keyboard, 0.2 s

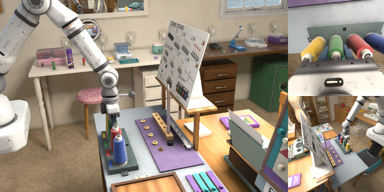R -150 576 1030, 0 100 0, 26 0 -97, 47. Camera 671, -1 39 92, 100 3 0

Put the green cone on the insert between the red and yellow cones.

> f1 z11
